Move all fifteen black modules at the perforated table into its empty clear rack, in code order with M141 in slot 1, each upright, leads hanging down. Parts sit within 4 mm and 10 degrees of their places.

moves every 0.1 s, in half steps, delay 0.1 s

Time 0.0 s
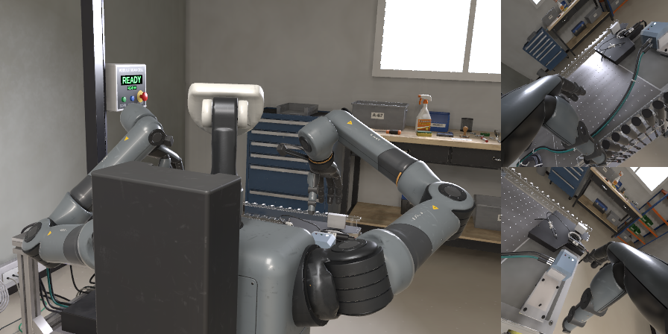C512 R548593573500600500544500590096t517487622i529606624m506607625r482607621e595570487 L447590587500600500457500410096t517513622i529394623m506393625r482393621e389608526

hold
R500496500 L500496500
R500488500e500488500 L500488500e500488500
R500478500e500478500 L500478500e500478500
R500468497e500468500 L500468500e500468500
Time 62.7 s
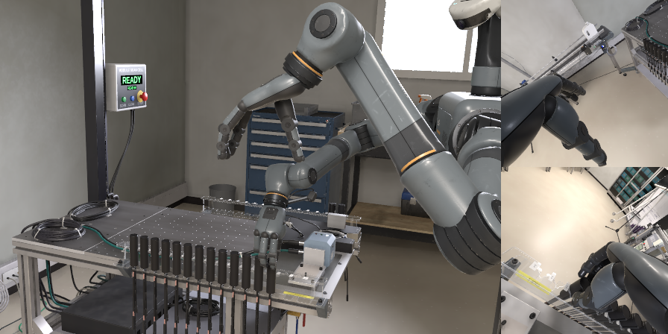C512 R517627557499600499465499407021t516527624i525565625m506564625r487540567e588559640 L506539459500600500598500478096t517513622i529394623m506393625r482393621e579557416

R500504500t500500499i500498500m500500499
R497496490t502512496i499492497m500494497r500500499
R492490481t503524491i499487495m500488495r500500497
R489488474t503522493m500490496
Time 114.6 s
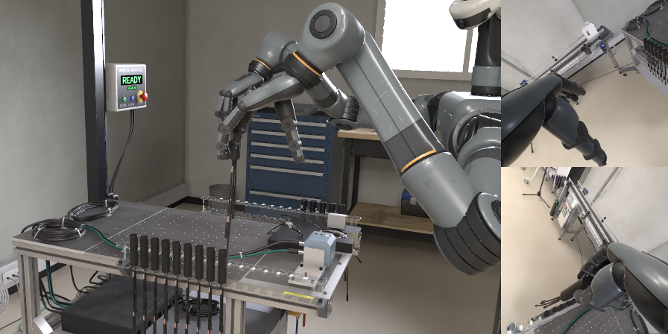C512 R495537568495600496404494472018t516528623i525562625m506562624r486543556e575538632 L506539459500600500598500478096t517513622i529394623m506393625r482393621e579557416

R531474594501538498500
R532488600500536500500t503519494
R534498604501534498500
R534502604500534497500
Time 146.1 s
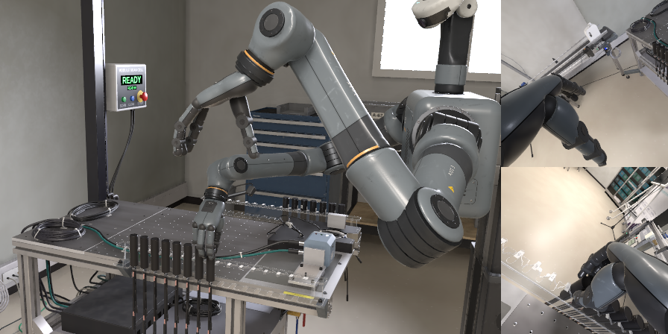C512 R476627571498600499465498406019t517528623i525564624m506563624r487540566e564573629 L488539463500600500598500478096t517513622i529394623m506393625r482393621e561557421

R489490471t502521493i499488496m500489495r500500497
R491494473r500500497
R491494473t503523492i499488496m500488495r500500497
R489496474t503526490i499486495m500487494r500500497
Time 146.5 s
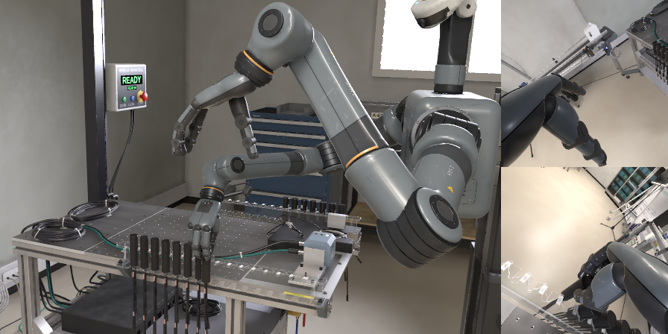C512 R474626565498600499465498406017t517529623i525563624m506563624r487540562e561573625 L488539463500600500598500478096t517513622i529394623m506393625r482393621e561557421

R491498476t504529488i499484494m500485493r500500497
R495500486t504530488
R499498494r500501498
hold
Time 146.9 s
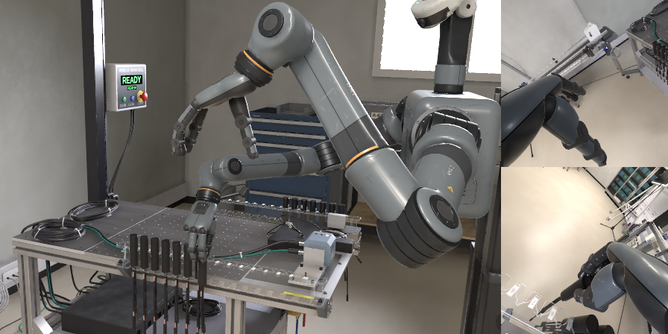C512 R472625561498600499465499406017t517529623i525563624m506563624r487540559e559573623 L488539463500600500598500478096t517513622i529394623m506393625r482393621e561557421

hold
Rt503528489m500486494r500501499
hold
hold
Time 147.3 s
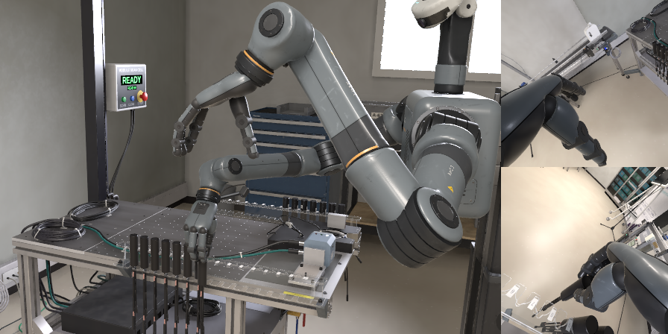C512 R472625561498600499465498406017t516529623i525563624m506563624r487542557e560573623 L488539463500600500598500478096t517513622i529394623m506393625r482393621e561557421

Rt504527490i499485495r500501499
hold
hold
hold
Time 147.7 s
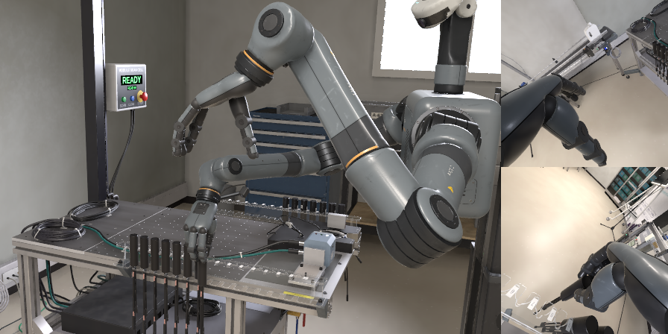C512 R472625561498600499465498406017t517529623i525563624m506563624r486543556e560573623 L488539463500600500598500478096t517513622i529394623m506393625r482393621e561557421

Rt503526490i499486495m500487494
hold
Rt503525490
hold
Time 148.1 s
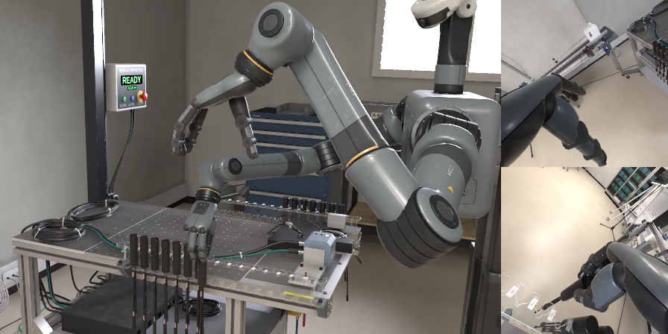C512 R472625561498600499465498406017t517529623i525563624m506563624r486543556e560573623 L488539463500600500598500478096t517513622i529394623m506393625r482393621e561557421

hold
hold
R500486497500502500500t503526490i499485495m500486494
R498468493497504500500
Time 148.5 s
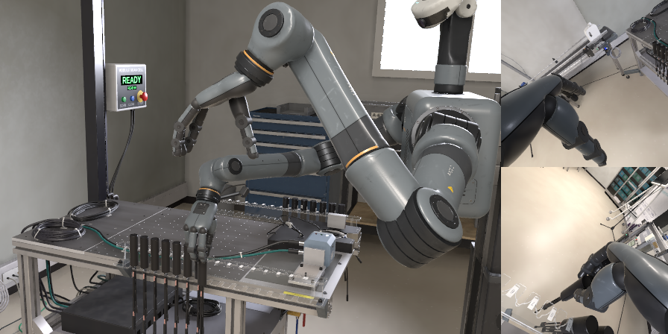C512 R472624561498600499465498407017t517529623i525563624m506563624r486543556e560572623 L488539463500600500598500478096t517513622i529394623m506393625r482393621e561557421

R496442492494506501500e496482515
R497422490494510501500
R498404493497520500500
R500394497499526502500
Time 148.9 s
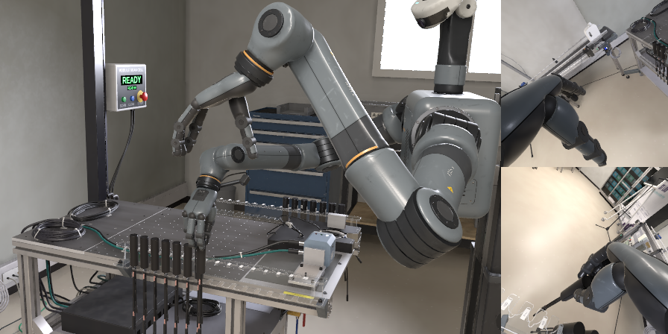C512 R472611559498600496459495409017t517529623i525563624m506563624r486543556e559568627 L488539463500600500598500478096t517513622i529394623m506393625r482393621e561557421

R502390501500530500500
R503390502498530499500
R502388501500530500500
R502392501500530500500
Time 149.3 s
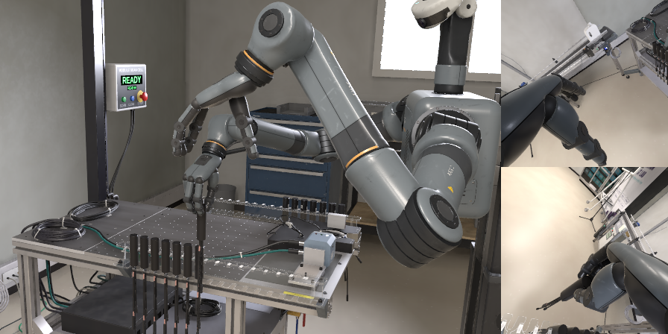C512 R472584559496600496438494422017t517529623i525563624m506563624r486543556e558562631 L488539463500600500598500478096t517513622i529394623m506393625r482393621e561557421

R500390500500530500500
R500390503500530500500
R502390507500532500500
R506390515500534500500e486444505
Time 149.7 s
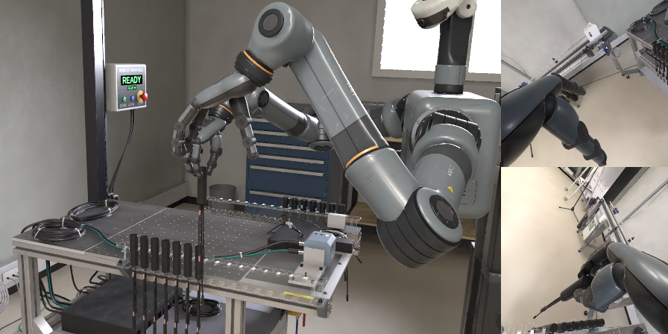C512 R473560560495600496421494439017t517529623i525563624m506563624r486543556e555552632 L488539463500600500598500478096t517513622i529394623m506393625r482393621e561557421

R512402527500534500500
R516412542498536499500
R520428556498538499500
R525440569500538500500
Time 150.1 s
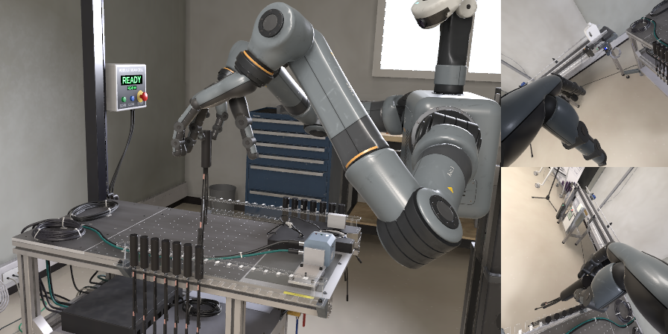C512 R475543567495600496409494459017t517529623i525563624m506563624r486543556e555543635 L488539463500600500598500478096t517513622i529394623m506393625r482393621e561557421

R530460583501538498500
R531476594501538498500
R533488601501536498500
R535496605501534498500
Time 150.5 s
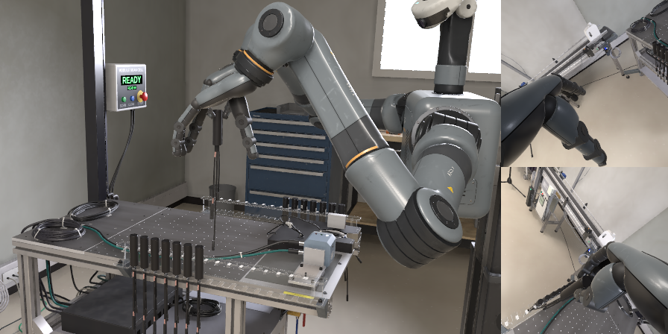C512 R482535585494600497401494487017t517529623i525563624m506563624r486543556e563541645 L488539463500600500598500478096t517513622i529394623m506393625r482393621e561557421

R533502606498534499500
R530504606498534499500
R527502606501534498500e558494539
R524500604501534498500
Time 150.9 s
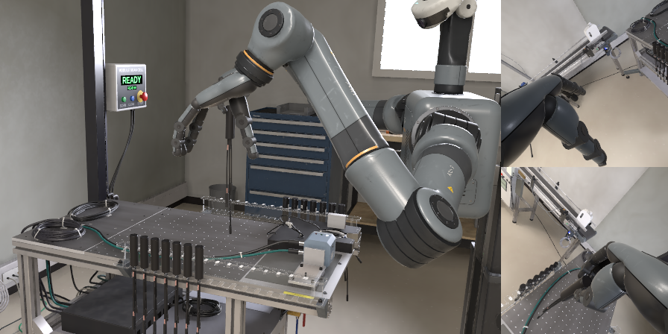C512 R489535608494600497401494513017t517529623i525563624m506563624r486543556e576542654 L488539463500600500598500478096t517513622i529394623m506393625r482393621e561557421

R524502607501534498500
R524502607501534498500
R527500606501534498500
R530500606500536500500t503525491m500487494
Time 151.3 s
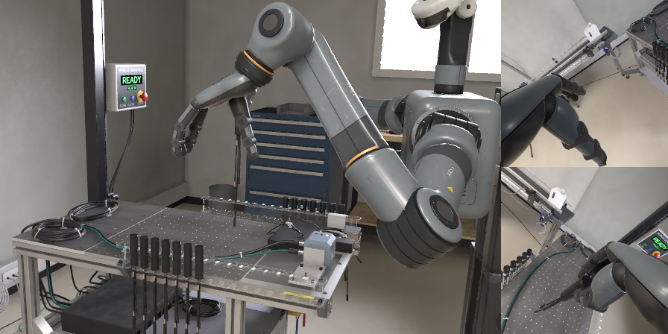C512 R494535632494600499408495538017t517529623i525563624m506563624r486543556e588541660 L488539463500600500598500478096t517513622i529394623m506393625r482393621e561557421

R531500604500536500500
R533500601500536497500
R536500601500534497500
R539500603501534498500
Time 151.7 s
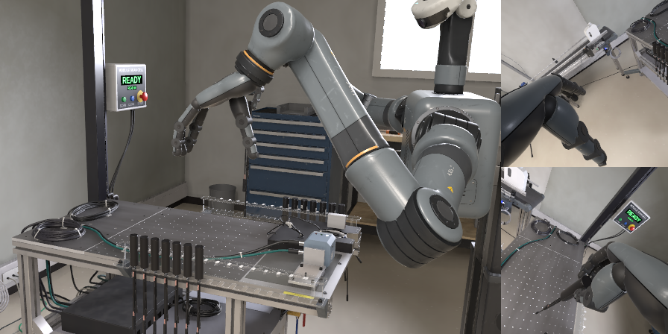C512 R501536655495600499421496561017t517529623i525563624m506563624r486543556e598539663 L488539463500600500598500478096t517513622i529394623m506393625r482393621e561557421

R541498602501536498500
R542498600500536500500e541484506
R545498600500534500500e541482509
R547498596501534498500
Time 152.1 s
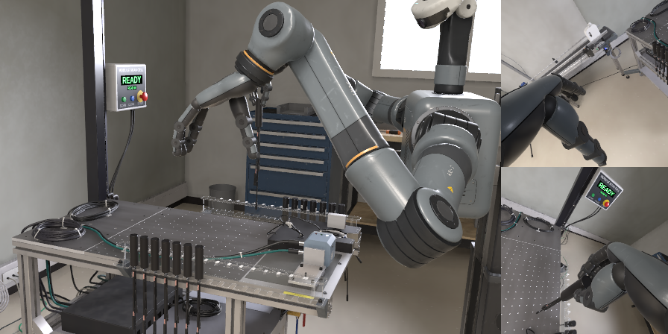C512 R512536680495600500443497582017t517529623i525563624m506563624r486543556e607536664 L488539463500600500598500478096t517513622i529394623m506393625r482393621e560557421

R548498595501534498500
R550498596501534498500
R551504594501536498500
R550512593501536498500
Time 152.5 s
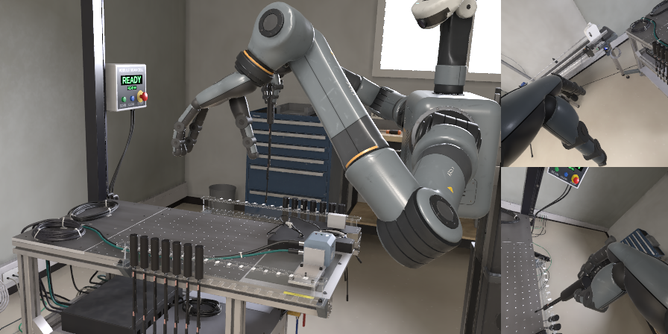C512 R521536698495600500462498593017t517529623i525563624m506563624r486543556e612534665 L488539463500600500598500478096t517513622i529394623m506393625r482393621e560557421

R548530589501538498500
R542548580501538498500
R533572563501534498500
R523592545503532500500e512526501
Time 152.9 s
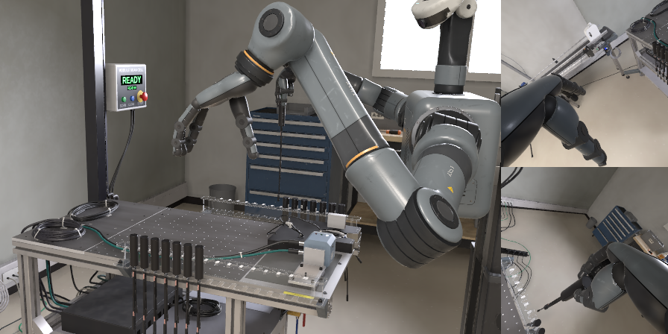C512 R531544717496600501490499599017t517529623i525563624m506563624r486543556e614536665 L488539463500600500598500478096t517513622i529394623m506393625r482393621e560557421

R512602524502528501500e510532500
R504608508500522500500e504542498
R498610499501518498500e500542497
R496610495501518498500
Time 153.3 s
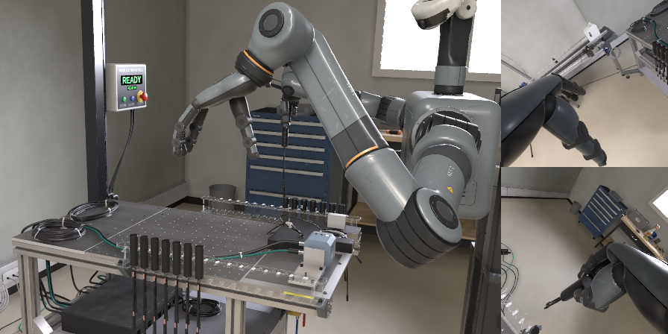C512 R533566722497600502509499600017t517529623i525563624m506563624r486543556e615544664 L488539463500600500598500478096t517513622i529394623m506393625r482393621e560557421

R496610495500518500500
R498610496500518500500
R498608496500518500500
R496608495500518500500
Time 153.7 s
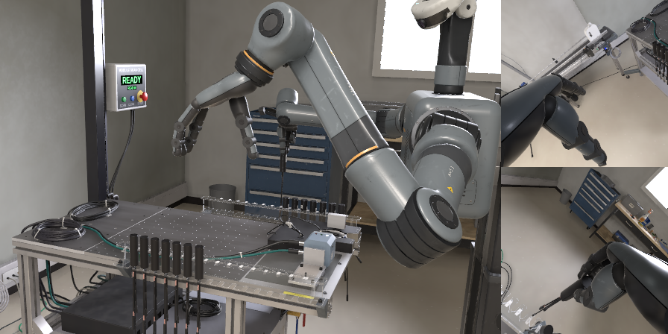C512 R532593721497600502524499597017t517529623i525563624m506563624r486543556e613555662 L488539463500600500598500478096t517513622i529394623m506393625r482393621e560557421

R496608495500516500500e478544486
R496604495503514500500e482540484
R497598490e484538485
R497588488500504500500
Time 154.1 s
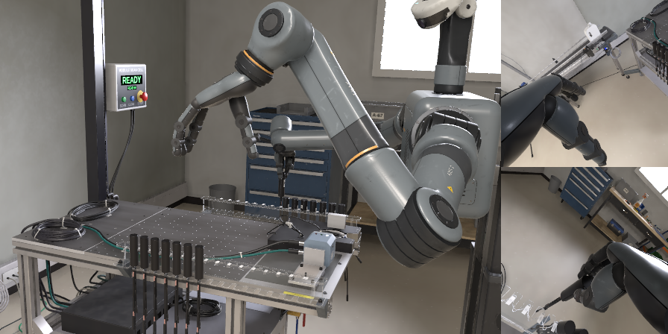C512 R531614720498600502534499594017t517529623i525563624m506563624r486543556e608564659 L488539463500600500598500478096t517513622i529394623m506393625r482393621e560557421

R497562490
R498540493
R499518494
R500506497
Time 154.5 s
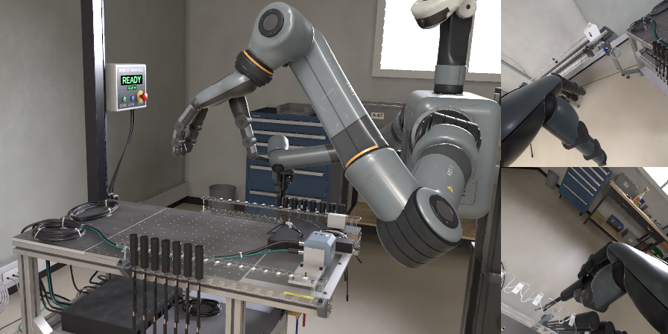C512 R531627718498600502535499594017t517529623i525563624m506563624r486543556e607568657 L488539463500600500598500478096t517513622i529394623m506393625r482393621e560557421

hold
hold
hold
hold
